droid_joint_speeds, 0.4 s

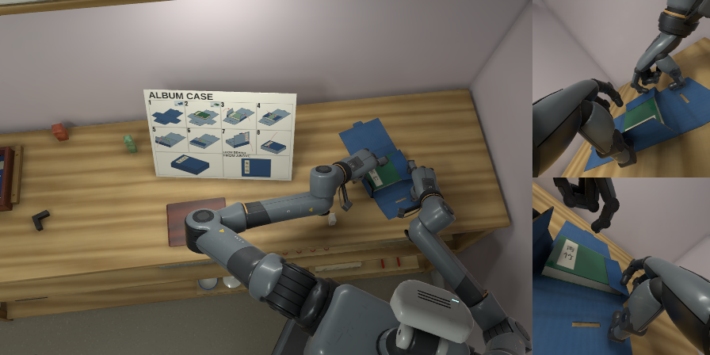R joints 30 25 -55 100 0 -54 50, 591 41 798, 28 12 -95, 87 39 30, 29, tips 17 15 108, 27 77 109, 6 44 75, -13 40 67. L joints 10 69 -41 122 7 -22 55, 550 171 845, 39 -22 -89, -77 45 -45, 38, tips 17 -9 115, 27 -83 116, 6 -44 75, -13 -40 66. Torso joints 589. Base. Camera -114 195 2209, 34 17 -93, 44 -90 0

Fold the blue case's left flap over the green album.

[0.00, 0.00, 0.00, 0.00, 0.00, 0.00, 0.00, 0.70, 0.000, 0.000, 0.000, 0.000, 0.000, 0.000, 0.000, 0.000, 0.000, 0.000, 0.000, 0.000, 0.97, 0.04, -0.67, -0.09, 0.85, -0.53, -0.20, 0.43, 0.003, 0.027, 0.018, 0.003, -0.026, 0.020, 0.000, 0.000, 0.000, 0.000, 0.000, 0.000, -0.001, 0.000, 0.000, 0.000]
